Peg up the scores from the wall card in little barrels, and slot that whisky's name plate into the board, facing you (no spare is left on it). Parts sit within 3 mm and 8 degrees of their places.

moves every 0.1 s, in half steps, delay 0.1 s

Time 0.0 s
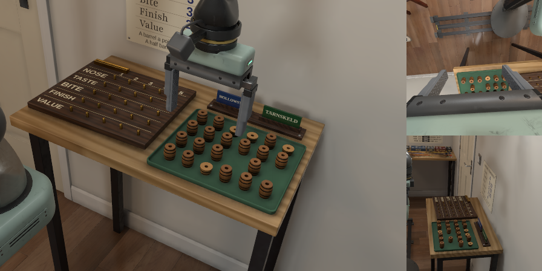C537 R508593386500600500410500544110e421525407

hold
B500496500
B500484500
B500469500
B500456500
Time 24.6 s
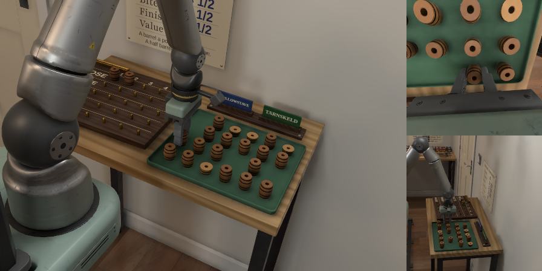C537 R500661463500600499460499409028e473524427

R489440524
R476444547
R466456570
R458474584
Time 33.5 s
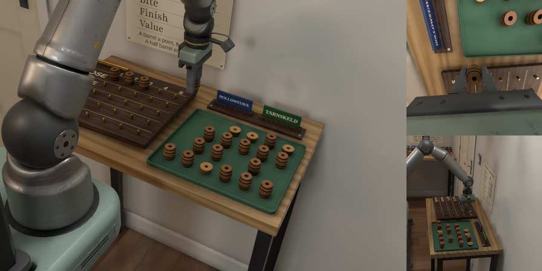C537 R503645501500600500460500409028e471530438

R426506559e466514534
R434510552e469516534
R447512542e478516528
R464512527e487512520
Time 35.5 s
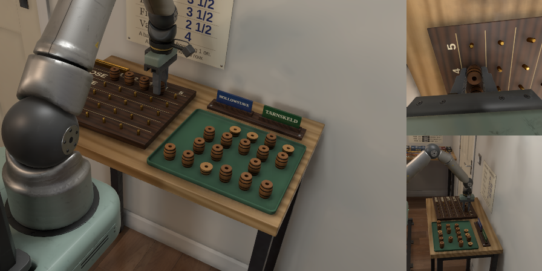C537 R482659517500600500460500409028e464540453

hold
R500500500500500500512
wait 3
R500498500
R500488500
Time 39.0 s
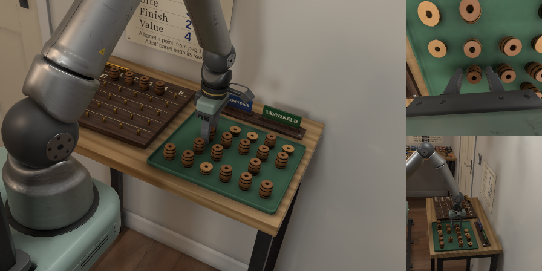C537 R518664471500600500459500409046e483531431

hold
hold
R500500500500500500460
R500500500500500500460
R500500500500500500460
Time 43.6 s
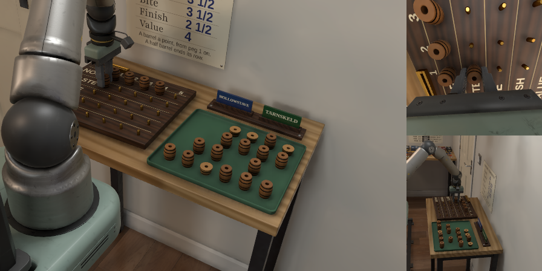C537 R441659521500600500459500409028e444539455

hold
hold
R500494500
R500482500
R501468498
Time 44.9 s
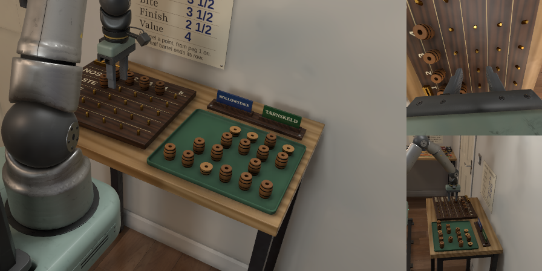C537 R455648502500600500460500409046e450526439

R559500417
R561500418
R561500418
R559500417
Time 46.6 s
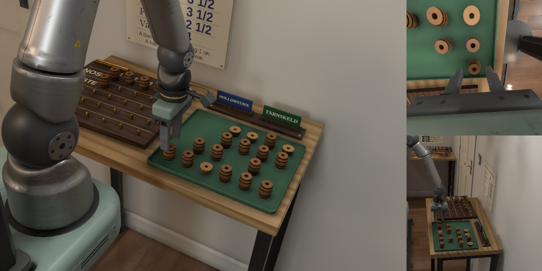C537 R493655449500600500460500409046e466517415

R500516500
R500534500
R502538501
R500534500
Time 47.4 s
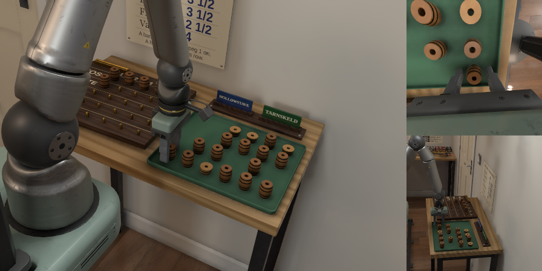C537 R494664449500600500459500409046e471521422

hold
R500500500500500500460
R500500500499500502460
R500500500500500500469
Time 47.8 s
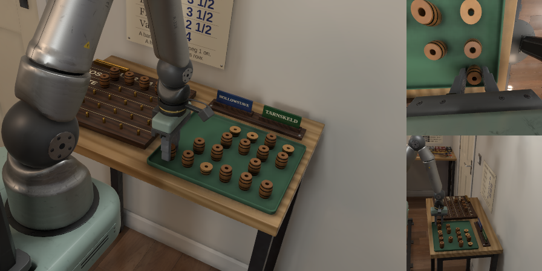C537 R494664449500600500460500409029e472521422

hold
R500498500
R500484500
R499466502
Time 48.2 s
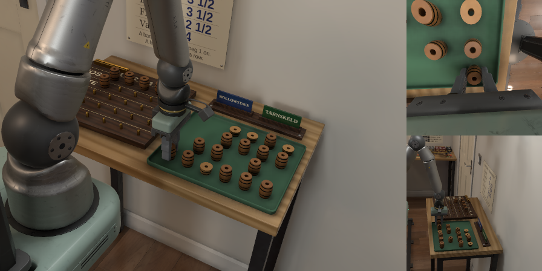C537 R494663449500600500460500409028e472521422

R496450505
R492440514
R480442532
R467450555
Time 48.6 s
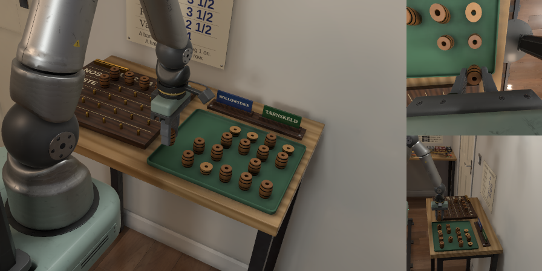C537 R493653451500600500459500409028e465516414

R455466574
R449482582
R448494586
R447498588
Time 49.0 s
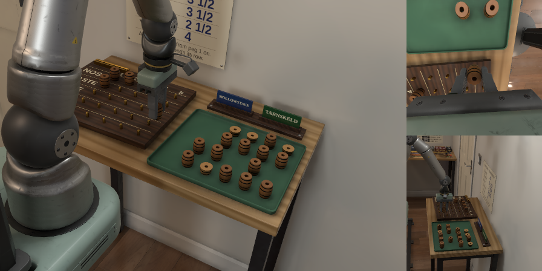C537 R482645468500600500460500409028e459516415

R447500588
R447500588
R447500588
R447502588
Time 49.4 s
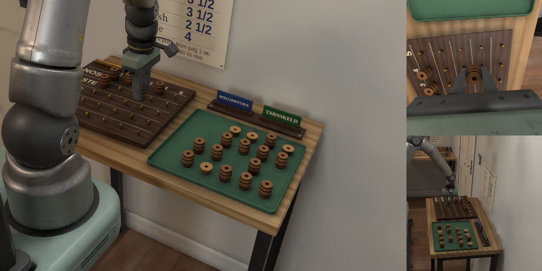C537 R472645485500600500459500409028e457519426

R447504588
R447506585
R451508579
R459510569e480532548
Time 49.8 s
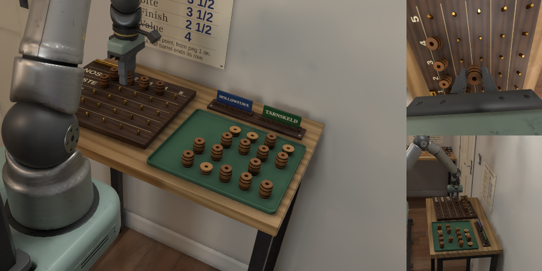C537 R460646504500600500459500409028e454526438

R471512551e485526536
R481510531e492518524
R492506514e496508512
hold
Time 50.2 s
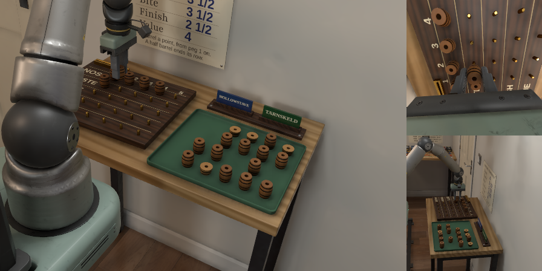C537 R452648516500600500460500409028e450531446

R500500500
hold
R500502500
R500514500
R501528498
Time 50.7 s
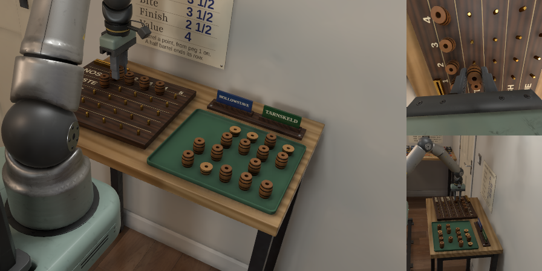C537 R452649516500600500460500409028e450532447

R501532498
R500530500
R500526500
R500522500
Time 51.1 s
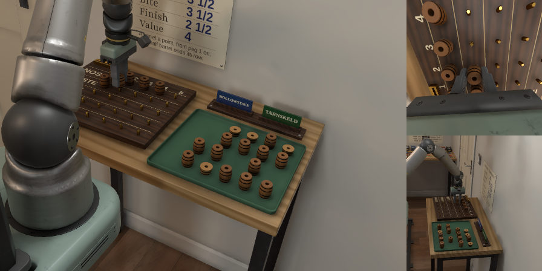C537 R452656516500600500459500409028e451534450

R500518500
R500514500
hold
R500502500
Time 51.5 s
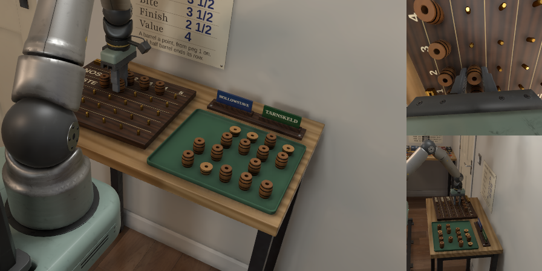C537 R452659516500600500459500409028e451536452

hold
hold
R500500500499500502512
hold
R500500500500500500500
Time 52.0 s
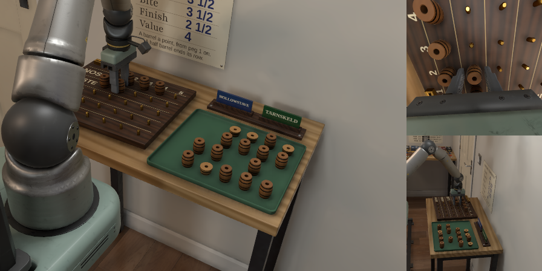C537 R452659516500600500460499409040e451537452

hold
R500498500
R501488498
R501474498
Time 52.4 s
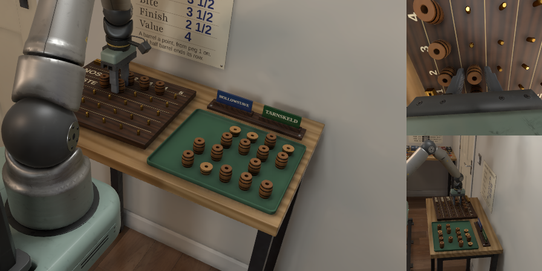C537 R452659516500600500460500409040e451537452

R502460497
R508454493500500500506
R526464472
R547478453
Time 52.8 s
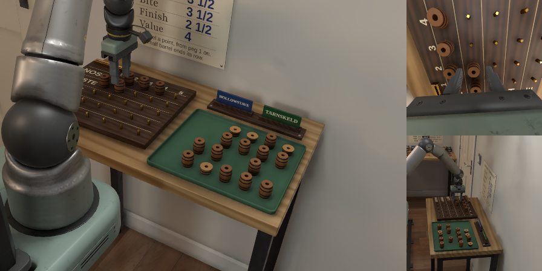C537 R453651515500600500460500409046e451532448

R566486438
R574492428
R576498422
R576500422
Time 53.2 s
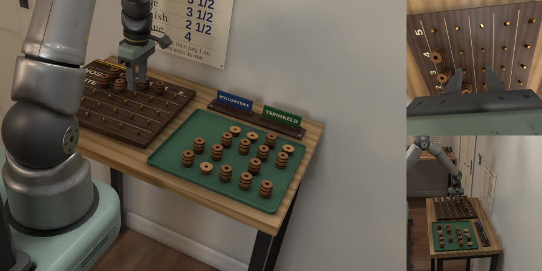C537 R469648500500600500460500409046e457526438

R577500423
R579500422
R577500423
R576500422e518488464
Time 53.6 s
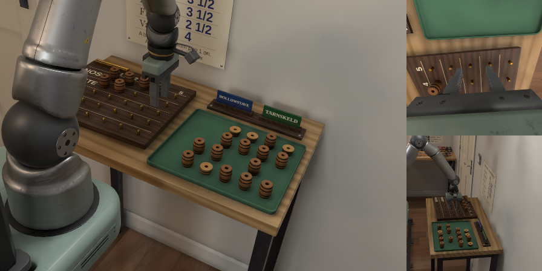C537 R486648483500600500460500409046e463522428

R577506423
R576512425
R571518428
R561522438
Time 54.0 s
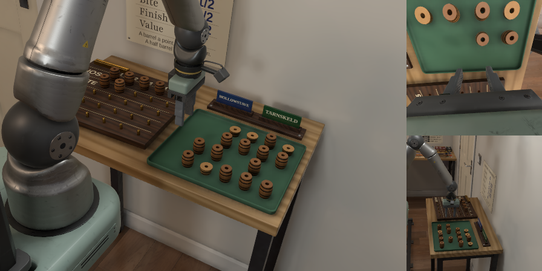C537 R501649468499600500460500409046e469520421

R543524455
R528522474
R513514487
hold
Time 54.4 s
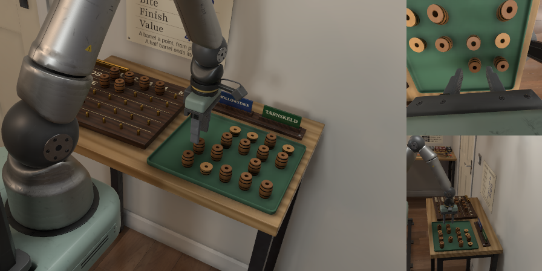C537 R511655458499600500460500409046e476522419

hold
hold
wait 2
R502516501
R502532501
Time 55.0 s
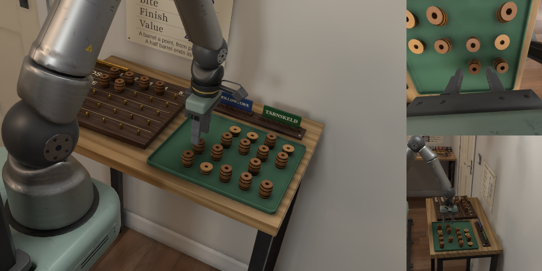C537 R511655457500600500460500409046e476522419

R500538500
R498534499
R498524499
R500512500
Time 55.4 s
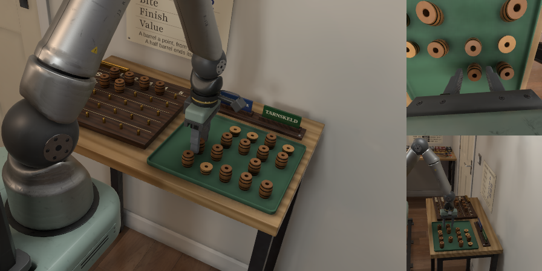C537 R511661457500600500460499409046e480526424

hold
hold
R500500500500500500460
R500500500500500500460
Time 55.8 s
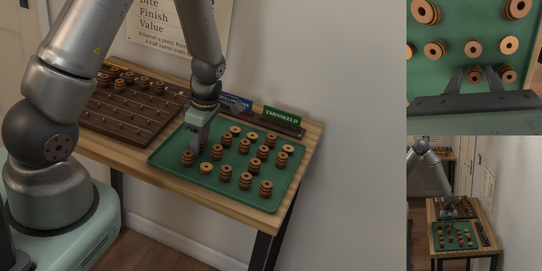C537 R511664457500600500460500409046e481526425

R500500500500500500460
hold
R500498500
R500484500
R500466500
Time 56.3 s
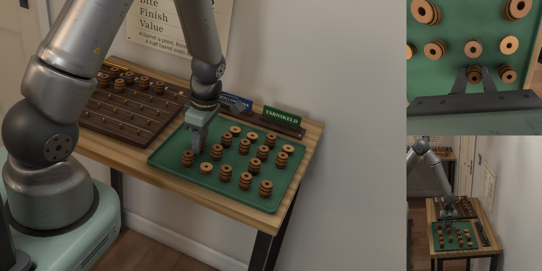C537 R511664457500600500460500409028e481526424

R496450505
R490440513
R473442532
R455450551
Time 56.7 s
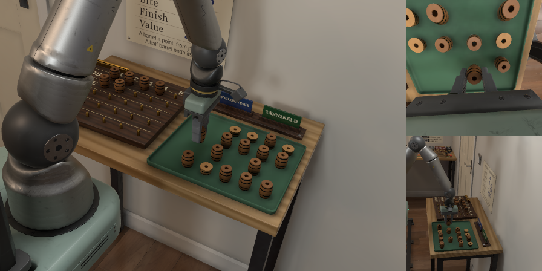C537 R510653459500600500459500409028e475521419

R439466569
R431482578
R431492583
R429498582
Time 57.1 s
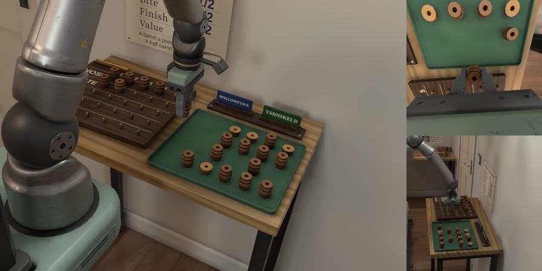C537 R498645473500600500459500409028e467519421

R427500580
R429502582e473516545
R429504582
R429506582
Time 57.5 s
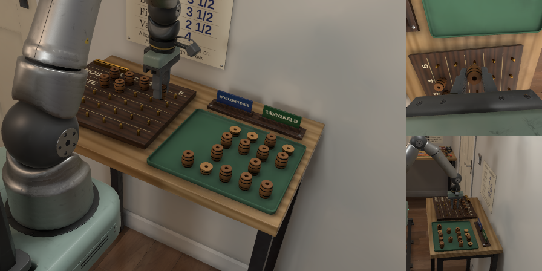C537 R482645491500600499460499409028e462523430

R437508575
R445510564
R459512546
R472512529
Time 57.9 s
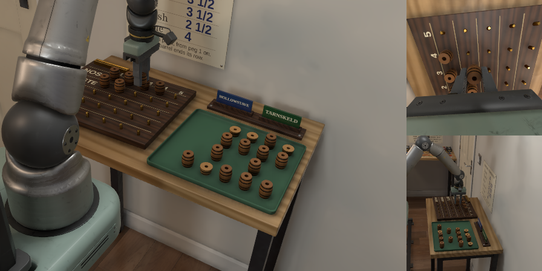C537 R468647507500600499460499409028e457528440

R487506513
hold
R500500500
hold
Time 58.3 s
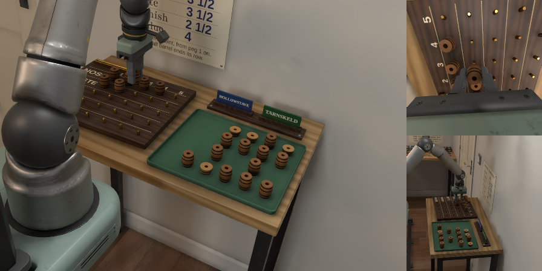C537 R464648511500600500460500409028e456530444

R500502500
R502516501
R502530501
R500532500
R498528499
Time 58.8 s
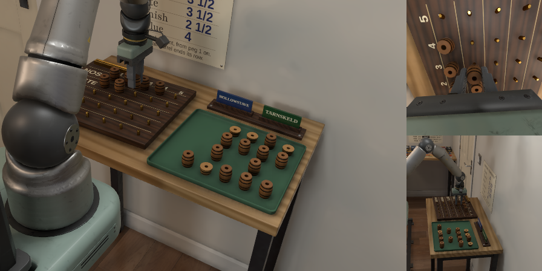C537 R464653511500600500460499409028e457532445

R500524500
R502524501
R500518500
R500512500
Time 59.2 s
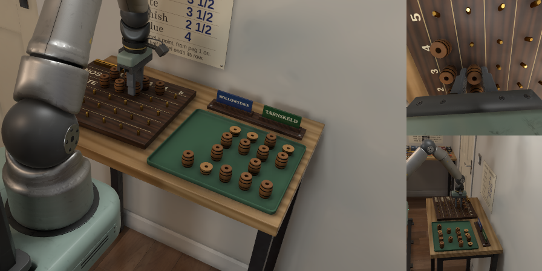C537 R464658511500600500460499409028e457534448

R500506500
hold
hold
R500500500500498500512
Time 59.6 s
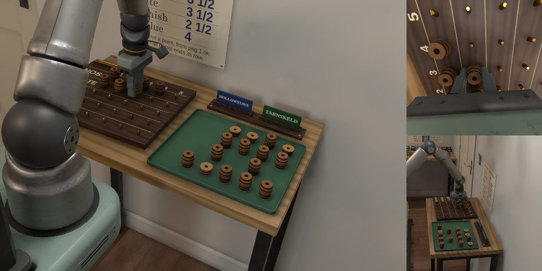C537 R464659511500600500460500409028e457535449

hold
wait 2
R500498500
R500488500
R501476498
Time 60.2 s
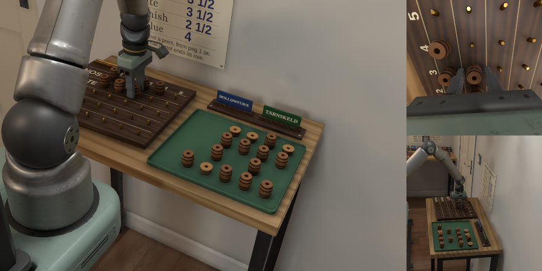C537 R464659511500600500460500408040e457535449

R504462498
R509454495500500500506
R532462485
R558476474
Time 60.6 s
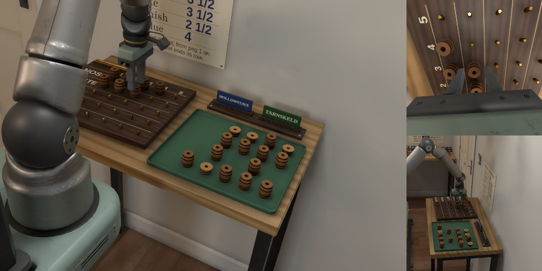C537 R465652510500600500460500408045e457531445

R580488466
R589494460
R593498458
R593500458e532496479
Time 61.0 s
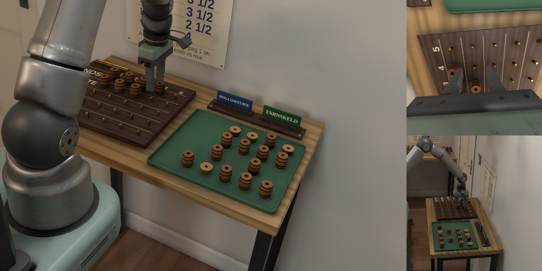C537 R481648503500600500460500408046e464528439

R593500456
R594500457
R594500457
R593502458
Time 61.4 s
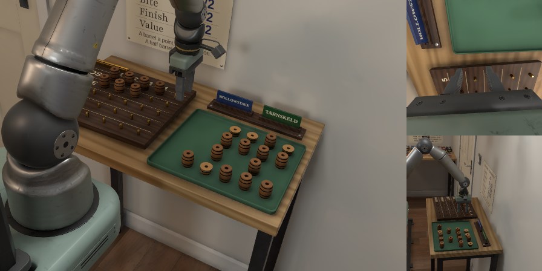C537 R502648494500600500460500408046e472528434

R593504458
R593510458
R583518461
R573524468
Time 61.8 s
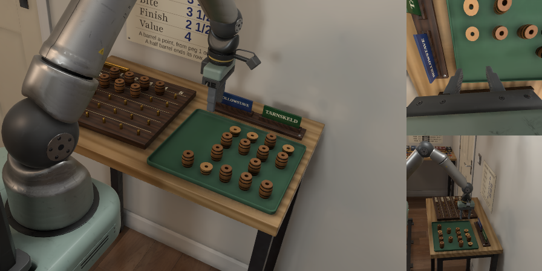C537 R523649485499600500460499408046e482531431

R554526476
R535522484
R516512492
hold
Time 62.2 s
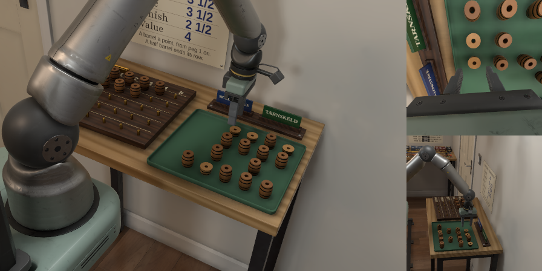C537 R535654479499600500460499408046e490535430

hold
hold
hold
hold
R500520500
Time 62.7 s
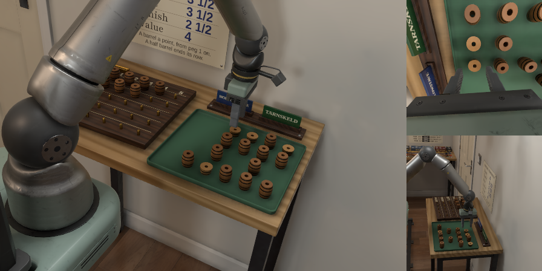C537 R536655479500600500460500408046e490535430

R500538500501502498500
R500544500
R500536500500500500500
R500526500
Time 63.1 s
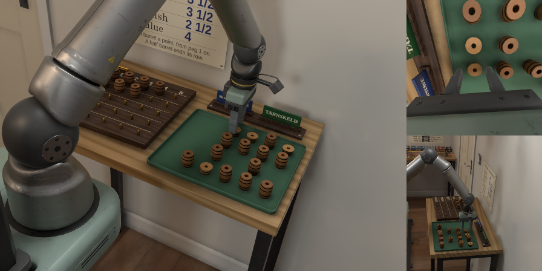C537 R536661479500600500460500409046e492538432

R500514500
hold
hold
hold
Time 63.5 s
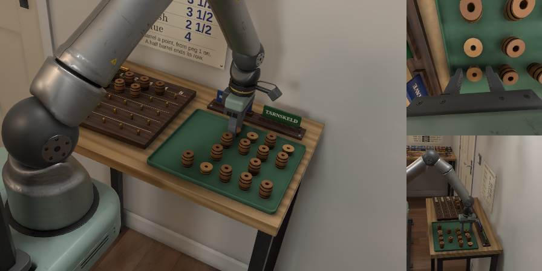C537 R536665479500600500460500408046e494540434

R500500500500500500460
R500500500500500500460
R500500500500500500469
hold
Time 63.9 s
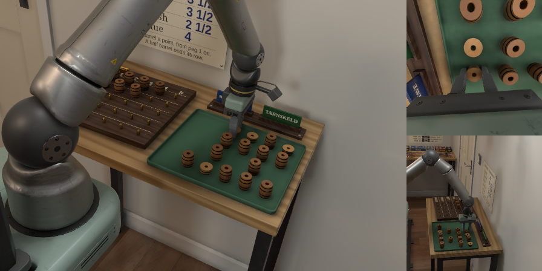C537 R536665479500600500460500408029e494540434

R500490500
R500476500
R496458502
R492444504e473470486
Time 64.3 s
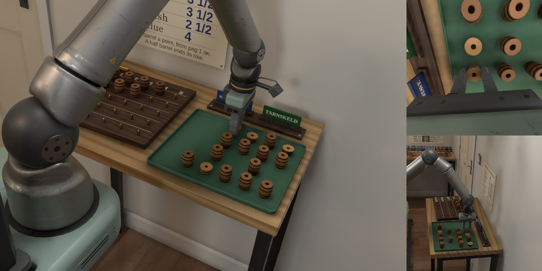C537 R536661479500600500460500408028e493539433

R476438512e463466489
R453444522e456468491
R433458531e453472499
R419474536
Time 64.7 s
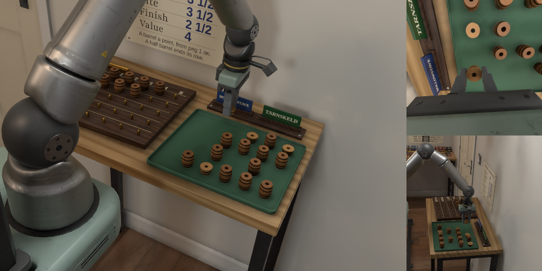C537 R528649482500600500460500408028e485532430

R412488541
R410496541
R410500541
R410500541
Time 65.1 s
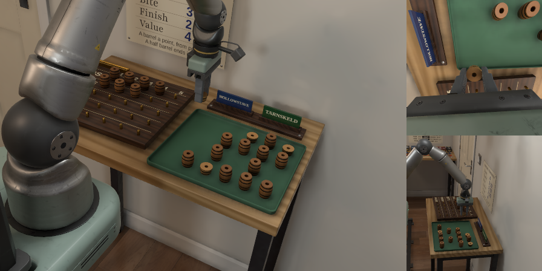C537 R511646490500600500460500408028e476528432

R410502541
R410504541
R414508539
R422510535
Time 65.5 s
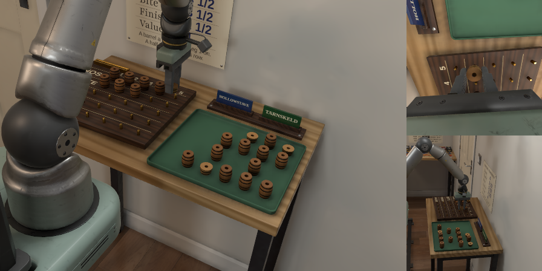C537 R489647500500600500460500408028e467527436

R439512529
R458510521
R476508512
hold
